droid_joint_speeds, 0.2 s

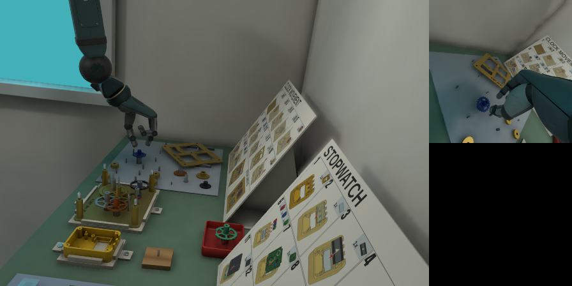R joints 5 58 113 -30 0, 582 -33 875, 4 0 -100, 99 -9 4, 10, tips 15 29 125, 15 65 126, 6 44 74. Torso joints 792. Base. Camera 257 -950 1230, 49 80 -33, 87 -49 10

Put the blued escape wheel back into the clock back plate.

[-0.08, 0.11, -0.06, -0.05, 0.01, 0.90, 0.000, 0.000, 0.000, 0.000, 0.000, 0.000, 0.000, 0.000, 0.000, 0.000, 0.000, 0.000, 0.00]
